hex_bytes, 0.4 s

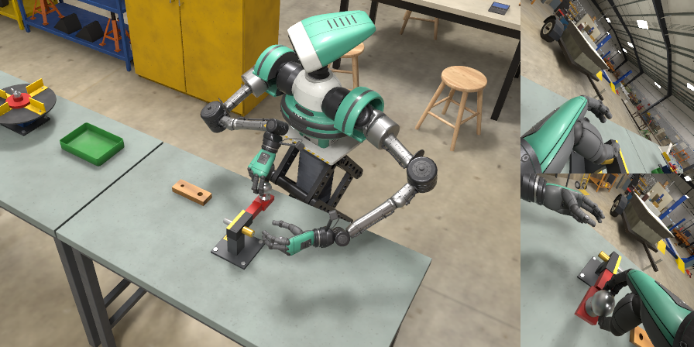R 44 1323 1413, -1 100 0, -51 0 -86, 36, tips 9 20 124, 24 73 126, 5 69 125, -10 43 56, -22 42 51. L 66 1291 1184, -85 1 53, 53 0 85, 45, tips 15 -17 124, 24 -76 125, 6 -77 125, -10 -40 66, -21 -39 60. Base. Camera 1482, 2 66 75, 100 -2 0

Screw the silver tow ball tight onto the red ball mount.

8038047C57F88028048048237918017FF87E8027FE8848087F37F381980080080080080080080080080088E800800800800800800800800800800800800800800800800804803
